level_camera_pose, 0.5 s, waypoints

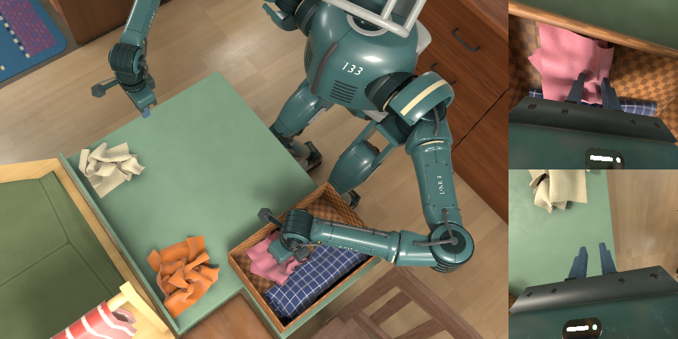R -243 1102 675, 0 100 1, -60 0 80, 22. L 134 1193 324, 0 100 0, 79 0 61, 30. Base. Camera 1212, 4 91 42, 100 -4 0
R439775419500600501440500580022 L534798331500600500579500561030 B500500500

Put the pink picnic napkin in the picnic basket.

L534799331501600500579499561043
